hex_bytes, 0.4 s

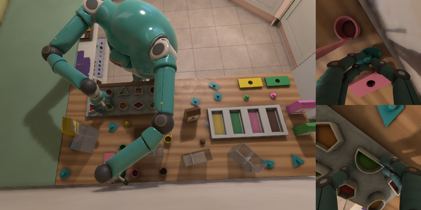R -355 940 359, 2 100 -2, -76 0 -65, 51, tips 0 -35 146, 12 32 147, -12 34 147. L -249 953 -6, 1 100 0, -58 1 -81, 5, tips 0 13 145, 12 -13 147, -12 -5 145. Base. Camera 1841, -5 93 35, 100 6 0

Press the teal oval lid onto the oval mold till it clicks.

7D484D62F7F98018AB8718008008008008008008007EE80067679A4F57FA7FE7C7FFF800800800800800800800800800800800800
